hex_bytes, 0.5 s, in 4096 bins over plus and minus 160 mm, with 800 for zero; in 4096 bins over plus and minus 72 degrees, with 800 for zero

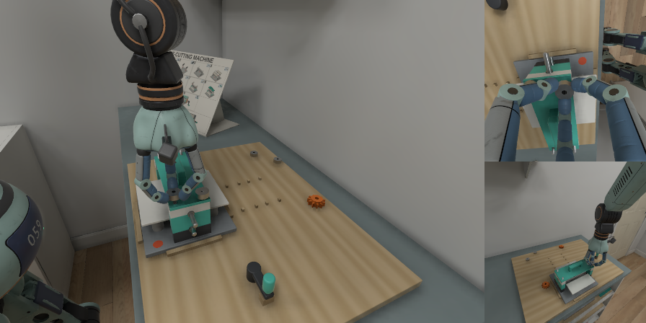R -110 257 350, 0 100 -1, -97 0 22, 19, tips 0 -18 146, 15 8 146, -15 8 146. Base. Camera 1237, 1 49 87, 100 -3 0

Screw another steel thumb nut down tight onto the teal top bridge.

7FF800861800800800F8B8008008008117EF7FD800800800800800800
